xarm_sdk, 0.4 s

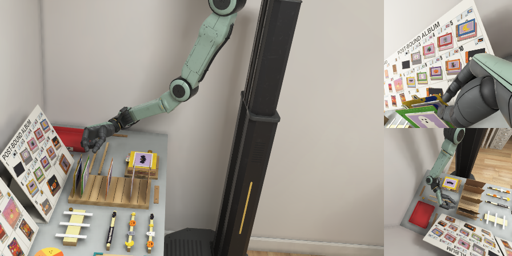R 553 33 126, 3 94 -34, 100 -2 4, 1, tips 20 41 149, 21 70 150, 8 53 89, -13 48 79. Base. Camera 326 1595 1071, -10 -88 -46, -99 5 12
arm.set_servo_cartesian([553.5, 32.9, 125.9, 174.2, -69.7, 94.4])
arm.set_gripper_position(8)
arm.move_thumb(19.5, 41.3, 148.7)
arm.move_index(21.4, 70.2, 149.9)
arm.move_middle(7.6, 52.6, 89.3)
arm.move_ring(-13.4, 48.0, 79.4)
base.move(0.0, 0.0, 0.0)

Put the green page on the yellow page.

arm.set_servo_cartesian([555.5, 57.5, 105.6, 176.9, -70.0, 91.9])
arm.set_gripper_position(9)
arm.move_thumb(19.6, 41.0, 148.5)
arm.move_index(21.0, 70.8, 150.0)
arm.move_middle(7.6, 52.5, 90.0)
arm.move_ring(-13.4, 48.0, 79.5)
base.move(0.3, 0.0, 0.0)
